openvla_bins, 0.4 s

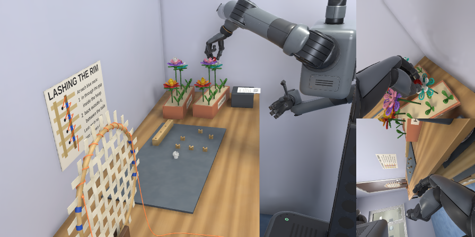R 466 -66 1434, -11 -3 -99, -80 59 7, 50, tips 17 13 124, 27 79 125, 6 80 125, -16 80 121. L 191 -318 1647, 4 91 41, 91 13 -38, 13, tips 16 -33 123, 25 -63 124, 6 -62 124, -14 -43 56. Base. Camera 1491, -5 -91 -41

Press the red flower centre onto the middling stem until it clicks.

128 128 128 128 128 128 134 128 128 128 128 128 128 128 128 128 128 128 128 128 130 129 128 128 128 1 128 128 128 128 128 128 128 128 128 128 128 128 128 128 128
